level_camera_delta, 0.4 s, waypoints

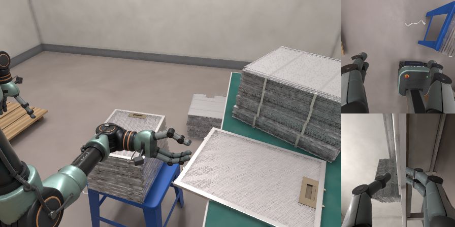R 36 499 563, 97 0 -23, 0 100 0, 30, tips 0 -24 145, 12 23 147, -12 23 147. L -646 600 912, 0 100 0, 97 0 -26, 126, tips 0 75 145, 12 -74 147, -12 -74 147. Camera 1255, -1 56 83, 100 1 0

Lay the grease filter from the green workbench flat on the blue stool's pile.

R533500483499501500493t500504500i500497500m500497500 L500500500
